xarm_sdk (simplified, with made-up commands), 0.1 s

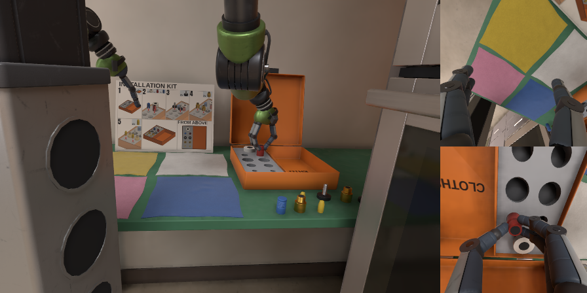R 635 -286 86, -4 5 -100, -47 88 6, 13, tips 0 -15 145, 12 14 146, -12 15 146. L 442 194 233, 0 0 -100, 70 -71 0, 126, tips 0 75 145, 12 -74 147, -12 -74 147. Base. Camera -312 -287 343, 95 16 -27, 18 -98 5
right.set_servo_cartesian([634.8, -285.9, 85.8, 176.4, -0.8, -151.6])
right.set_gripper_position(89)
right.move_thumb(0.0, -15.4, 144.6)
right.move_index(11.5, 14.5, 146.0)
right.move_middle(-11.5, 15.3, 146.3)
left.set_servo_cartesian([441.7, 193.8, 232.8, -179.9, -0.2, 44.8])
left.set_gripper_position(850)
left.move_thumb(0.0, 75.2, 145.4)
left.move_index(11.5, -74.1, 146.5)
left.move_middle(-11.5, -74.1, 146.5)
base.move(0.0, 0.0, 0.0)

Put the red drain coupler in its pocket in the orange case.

right.set_servo_cartesian([634.8, -285.8, 80.9, 176.4, -0.8, -151.6])
right.set_gripper_position(0)
right.move_thumb(0.0, -7.8, 142.2)
right.move_index(11.5, 6.9, 143.1)
right.move_middle(-11.5, 6.7, 143.3)
left.set_servo_cartesian([441.8, 193.7, 232.7, -179.9, -0.2, 44.8])
base.move(0.1, 0.1, 0.0)
